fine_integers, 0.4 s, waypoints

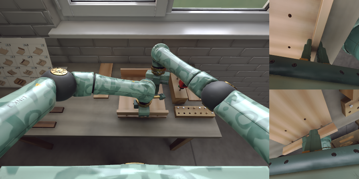R 478 -112 112, -41 0 -91, -27 -95 12, 0. L 395 -41 55, 0 0 -100, -100 1 0, 14. Base. Head 0 55. Camera 119 0 664, 57 0 -82, 0 -100 0
47846,-11220,11218,29791,-4544,-6388,0,39477,-4144,5542,-22104,22291,-32,1444,0,0,0,0,9600

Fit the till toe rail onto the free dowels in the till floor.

47839,-11226,11219,29792,-4543,-6388,0,39455,-4161,4121,-22101,22291,-56,0,3,4,1,-17,9604
